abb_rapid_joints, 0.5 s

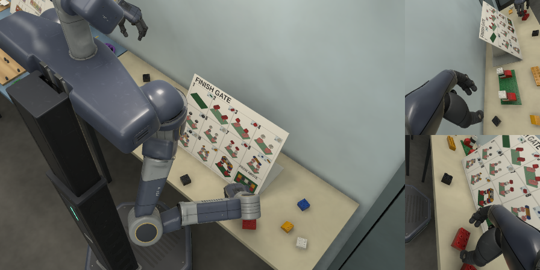R joints -30 -36 66 97 71 -84 -94, 215 -355 58, 0 1 -100, 61 79 0, 59, tips 15 9 124, 24 84 125, 6 84 125, -10 41 65, -21 39 59. L joints 76 54 -55 100 85 -101 -47, 406 318 311, 0 0 -100, -50 87 0, 42, tips 15 -18 125, 24 -75 125, 6 -75 125, -10 -41 66, -21 -39 59. Torso joints 685. Base. Camera -324 -727 1328, 44 41 -80, 68 -73 -1
T_ROB_R: MoveAbsJ [-29.6,-36.2,66.4,97.3,70.5,-83.8,-93.7], vmax, fine, tool0;
T_ROB_R: g_MoveTo 59.4;
T_ROB_R: Set_thumb [14.7,9.5,124.0];
T_ROB_R: Set_index [24.0,83.8,124.9];
T_ROB_R: Set_middle [6.0,83.9,125.0];
T_ROB_R: Set_ring [-10.1,40.7,65.4];
T_ROB_R: Set_little [-21.2,39.5,59.1];
T_ROB_L: MoveAbsJ [76.4,54.2,-55.0,100.4,85.4,-101.3,-46.6], vmax, fine, tool0;
T_ROB_L: g_MoveTo 41.7;
T_ROB_L: Set_thumb [15.5,-18.4,124.8];
T_ROB_L: Set_index [24.1,-75.4,125.4];
T_ROB_L: Set_middle [6.3,-74.9,125.4];
T_ROB_L: Set_ring [-10.0,-40.6,65.8];
T_ROB_L: Set_little [-21.4,-38.7,59.1];
Set_torso [684.7];
Set_base [0.0,0.0,0.0];

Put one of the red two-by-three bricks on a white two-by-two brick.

T_ROB_R: MoveAbsJ [-28.0,-35.2,63.6,94.0,69.4,-80.5,-96.8], vmax, fine, tool0;
T_ROB_R: Set_index [24.0,84.0,124.9];
T_ROB_R: Set_middle [6.0,84.3,125.0];
T_ROB_R: Set_ring [-10.2,40.7,65.5];
T_ROB_R: Set_little [-20.9,39.5,59.1];
T_ROB_L: g_MoveTo 42.2;
T_ROB_L: Set_thumb [15.4,-18.5,124.8];
T_ROB_L: Set_index [24.0,-75.7,125.4];
T_ROB_L: Set_middle [6.2,-75.5,125.4];
T_ROB_L: Set_ring [-10.1,-40.3,65.1];
T_ROB_L: Set_little [-20.6,-38.8,59.0];
